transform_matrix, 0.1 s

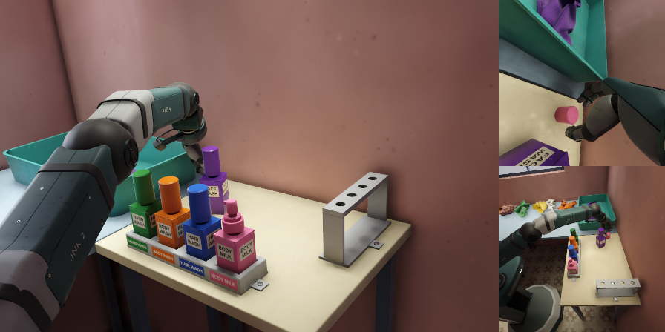R 752 377 857, 26 -26 -93, 54 84 -9, 54, tips 15 13 124, 24 81 126, 6 81 125. Base. Camera 7 -395 1269, 71 61 -35, 63 -78 -7
matrix: -0.803 0.537 0.256 0.752 0.477 0.839 -0.264 0.377 -0.357 -0.090 -0.930 0.857; gripper: 0.054; thumb: 0.015 0.013 0.124; index: 0.024 0.081 0.126; middle: 0.006 0.081 0.125
base: 0.000 0.000 0.000

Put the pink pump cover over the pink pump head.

matrix: -0.804 0.537 0.256 0.752 0.476 0.839 -0.264 0.376 -0.356 -0.090 -0.930 0.841; gripper: 0.042; thumb: 0.015 0.019 0.124; index: 0.024 0.077 0.126; middle: 0.006 0.076 0.125
